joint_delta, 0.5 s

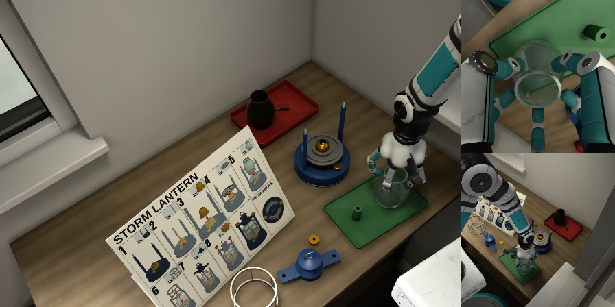R joints 10 27 134 0 19 -18, 417 -60 116, 0 0 -100, 99 14 0, 63, tips 0 -39 147, 38 -13 147, 24 32 147, -24 32 147, -38 -12 147. Torso joints 773. Base. Camera 8 520 1065, 58 -22 -78, -49 -86 -12

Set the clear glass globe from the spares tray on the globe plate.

R500500500500500500474t500517495i480507493m487482493r513482493l520507494 B500500500
